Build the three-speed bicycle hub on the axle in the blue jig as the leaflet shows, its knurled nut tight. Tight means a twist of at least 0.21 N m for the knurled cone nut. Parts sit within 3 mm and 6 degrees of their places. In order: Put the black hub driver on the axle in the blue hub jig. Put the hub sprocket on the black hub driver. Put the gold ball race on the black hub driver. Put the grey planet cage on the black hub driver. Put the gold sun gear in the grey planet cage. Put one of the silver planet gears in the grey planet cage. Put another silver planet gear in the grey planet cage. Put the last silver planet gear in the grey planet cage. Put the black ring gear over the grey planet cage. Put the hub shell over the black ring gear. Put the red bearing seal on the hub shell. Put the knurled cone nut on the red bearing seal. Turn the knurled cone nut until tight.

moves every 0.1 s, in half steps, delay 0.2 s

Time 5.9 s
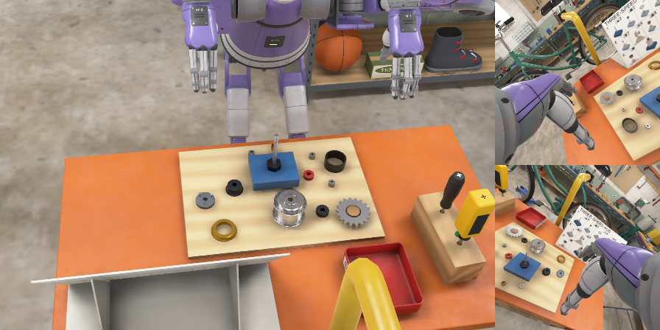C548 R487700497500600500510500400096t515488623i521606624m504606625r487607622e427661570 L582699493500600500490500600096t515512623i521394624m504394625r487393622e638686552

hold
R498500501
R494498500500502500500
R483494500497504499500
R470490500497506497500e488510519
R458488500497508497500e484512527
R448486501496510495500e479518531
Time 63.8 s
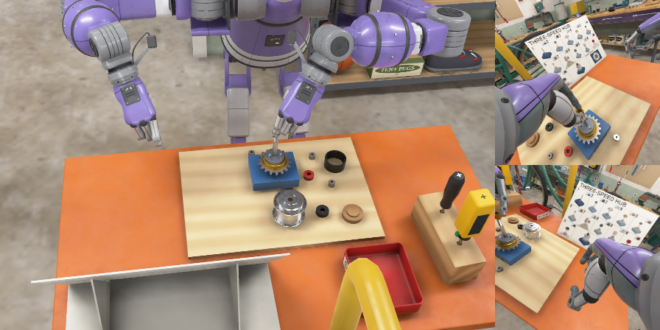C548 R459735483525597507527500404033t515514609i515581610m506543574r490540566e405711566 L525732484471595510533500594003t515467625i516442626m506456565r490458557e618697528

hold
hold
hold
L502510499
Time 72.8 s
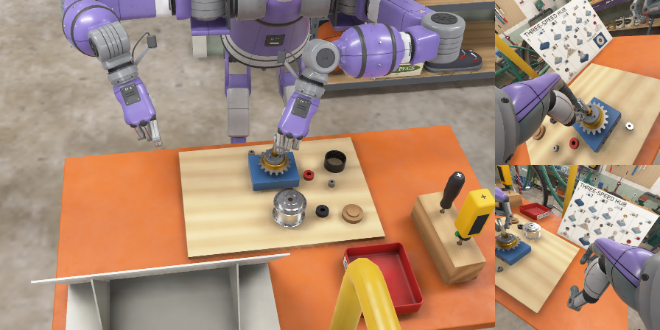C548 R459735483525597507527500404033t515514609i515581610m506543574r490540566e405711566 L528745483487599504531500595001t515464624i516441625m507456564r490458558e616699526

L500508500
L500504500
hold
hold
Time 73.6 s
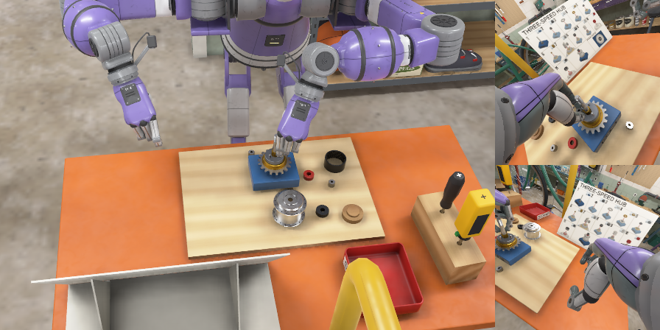C548 R459735483525597507527500404033t515514609i515581610m506543574r490540566e405711566 L528747483487599504531500595001t515464624i516441625m507456564r490458558e616701526

L498506501
L500504500t501494499i501505499
Lt500498500i500502500
Lt500501500i500499500
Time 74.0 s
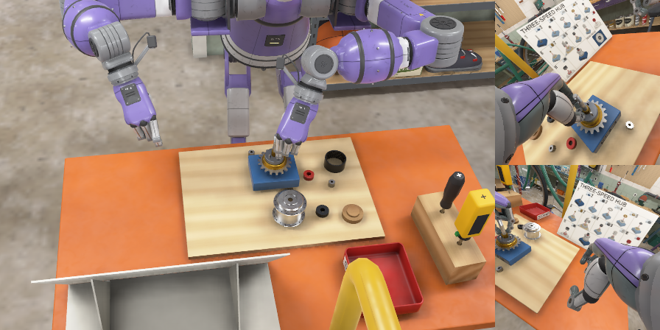C548 R459735483525597507527500404033t515514609i515581610m506543574r490540566e405711566 L528749483487599504531500595001t516465624i516441625m507456564r490457557e615702526

hold
Lt500502499i500498499
Lt500502500i499498500
Lt500504500i499496500
Lt500504500i500497500m500500502r500501503
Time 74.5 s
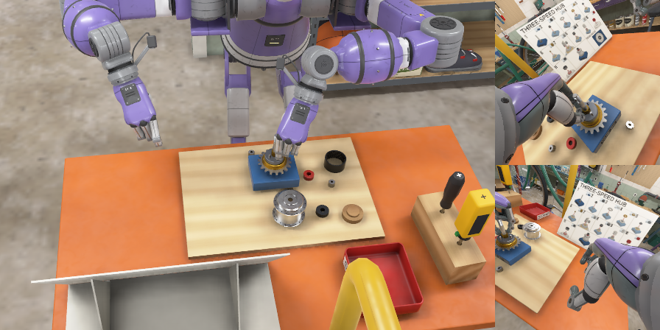C548 R459735483525597507527500404033t515514609i515581610m506543574r490540566e405711566 L528749483487599504531500595004t515467625i516439625m507456564r490457557e616702526

Rt501498504i500503505 Lm500500504r500501505
Rt503491511i499511512 Lr500501505
Rt500483514i499519513 Lr500501505
Rt499479509i501517508 Lm499502505r500501504
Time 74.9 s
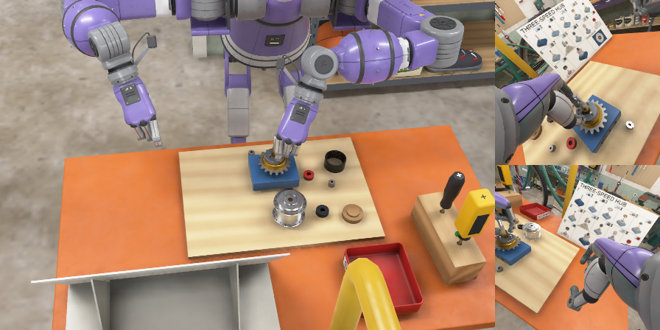C548 R459735483525597507527500404034t515513610i515582612m506543574r490540566e405711566 L528749483487599504531500595010t515471624i515435625m507456566r490458559e616702526

Rt498483502i501512501 Lr500501503
Rt500492499
Rt500496499 Lm500500502
Lm500499502
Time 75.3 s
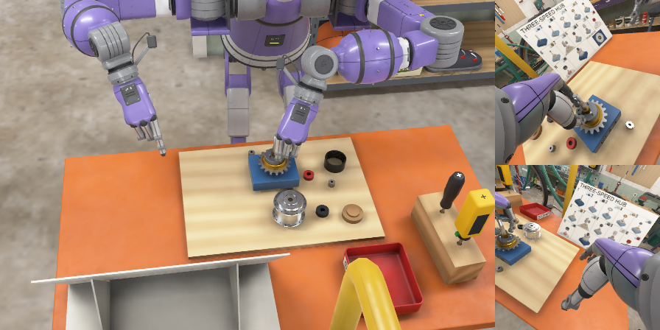C548 R459735483525597507527500404067t515491624i515604624m506543574r490540566e405711566 L528749483487599504531500595010t515471624i516435625m506458571r490459565e616702526

hold
hold
R501490502 L506494498t500504500i500497500m500499501
R506476500 L516488497502498499500t500509500i500491500
R520458497499500503500 L531476498501496502500t500514500i500486500e523484517
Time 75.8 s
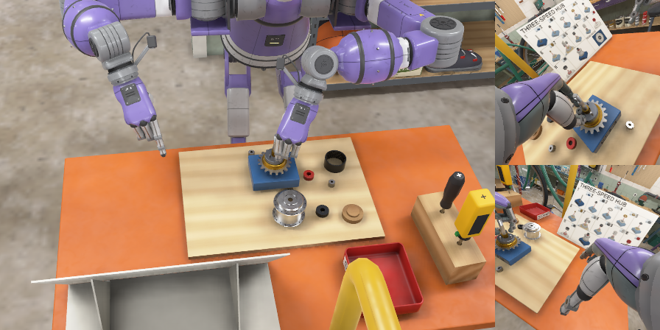C548 R459735483525597507527500404072t515487623i515606624m506543574r490540566e405711566 L528749483487599504531500595010t515471624i516435625m506457574r490460565e616702526

R540448494 L548468498501494502500t500512500i499488500
R569448491501498502500 L567462504501492504500
R593456487501498502500 L584460511502490506500
R607470484499498504500 L593464519502490506500
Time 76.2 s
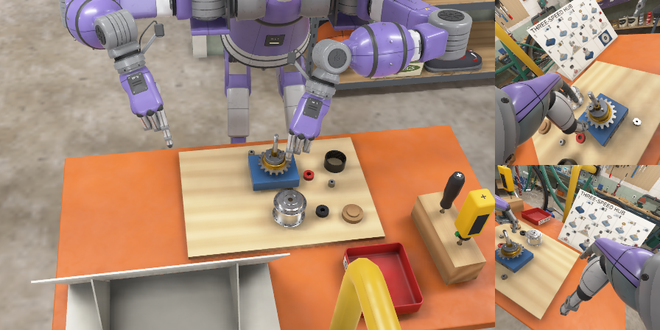C548 R464726482524597507527500404072t515487623i515606624m506543574r490540566e406708561 L536743483486599504528500596031t515485624i515421625m506456574r490460565e620699529

R611482485e541464429 L594468522502488506500e570498569
R614496486499496503500e547464429 L598472527502486506500e570500580
R612504487497496503500e552470431 L597478530502486506500e567508583
R612514489497496503500e557474432 L596486528502488506500e556516582
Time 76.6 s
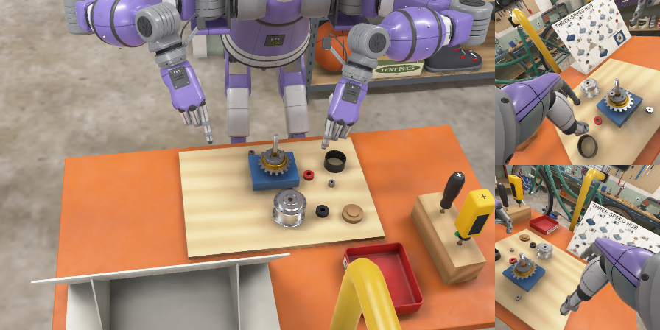C548 R487720479522597507529500404072t515487623i515606624m506543574r490540566e414701546 L555736487480598503519501598034t515487624i515420625m506456574r490460565e635699542

R611522489499498503500 L592492527502490506500e550522582
R611532489499498504500 L587500525502490506500e540520579
R606536489497496503500 L574504519
R599542491497496503500 L560506513501496502500
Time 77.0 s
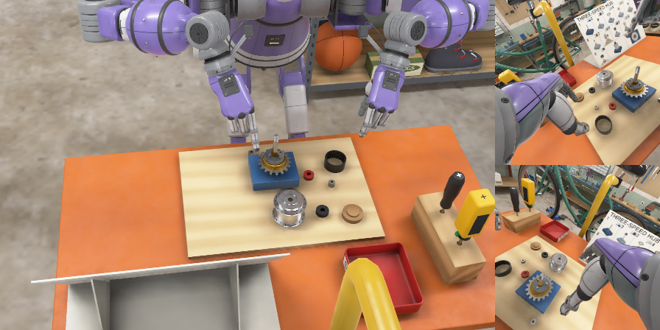C548 R511724477519598507531501405072t515487623i515606624m506543574r490540566e426695531 L575733493476597502511501599034t515487624i515420625m506456574r490460565e647702560

R588544493499498503500 L545510508
R583548497499498503500e566502458 L532508506502498499500
R578554498t500509502i500497501e563508463 L520506502
R578568500496498501500t500514502i500492502e566516464
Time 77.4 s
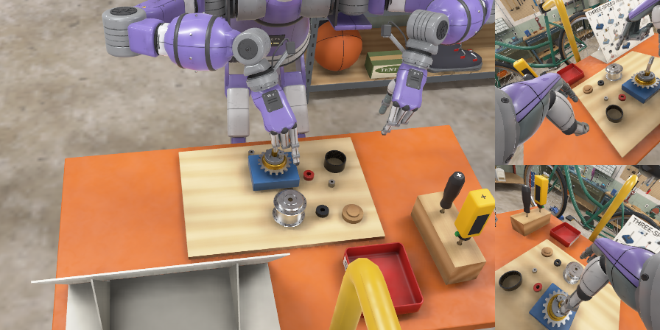C548 R531733475516599506533501406072t515487623i515606624m506543574r490540566e442694519 L587735496474597502508500600034t515487624i515420625m506456574r490460565e652706572

R574576500497498503500t500516501i500489501 L502502499
R566578502t500512500i500487501
R553572505t500511500i500489500
R538566506t500513500i500488500
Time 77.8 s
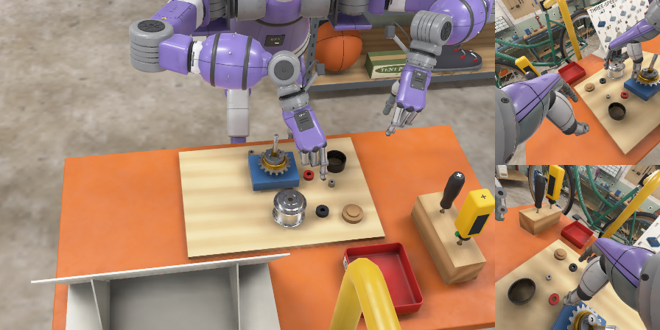C548 R547747475513599505535500406051t515503625i515595625m506543574r490540566e456697511 L589735496475597502507500600034t515487624i515420625m506456574r490460565e653706574

R525554506500498500500t500515500i500489500
R514536504t500512500i500489500
R507522502t500509500i500488500e508506497
R504510501t500508500i500488500
